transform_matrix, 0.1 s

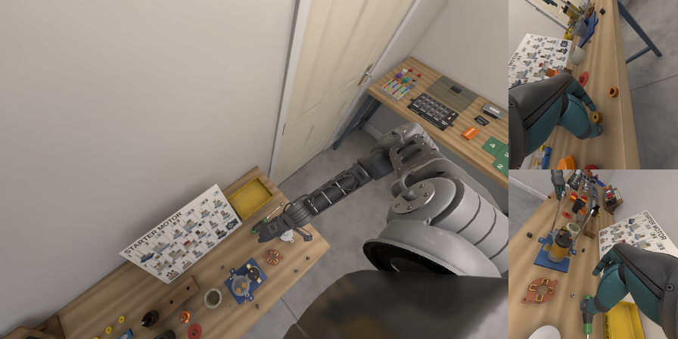R 219 -160 172, 0 0 -100, 46 89 0, 36, tips 15 12 125, 15 81 126, 6 44 74, -10 40 66. L 149 447 16, 35 8 -93, -32 94 -4, 17, tips 14 -25 124, 15 -69 126, 6 -44 74, -10 -40 66. Base. Camera 200 -46 1025, 28 -32 -90, -75 -66 0
right matrix: -0.888 0.461 -0.002 0.219 0.461 0.888 -0.001 -0.160 0.001 -0.001 -1.000 0.172; gripper: 0.036; thumb: 0.015 0.012 0.125; index: 0.015 0.081 0.126; middle: 0.006 0.044 0.074; ring: -0.010 0.040 0.066
left matrix: -0.877 -0.325 0.353 0.149 -0.318 0.945 0.078 0.447 -0.359 -0.044 -0.932 0.016; gripper: 0.017; thumb: 0.014 -0.025 0.124; index: 0.015 -0.069 0.126; middle: 0.006 -0.044 0.074; ring: -0.010 -0.040 0.066
base: 0.000 0.000 0.000

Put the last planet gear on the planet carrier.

right matrix: -0.888 0.461 -0.002 0.219 0.461 0.888 -0.001 -0.160 0.001 -0.002 -1.000 0.173; gripper: 0.035; thumb: 0.015 0.011 0.125; middle: 0.007 0.044 0.074
left matrix: -0.877 -0.325 0.354 0.150 -0.319 0.945 0.076 0.447 -0.360 -0.046 -0.932 0.015; gripper: 0.008; thumb: 0.015 -0.030 0.124; index: 0.015 -0.062 0.126
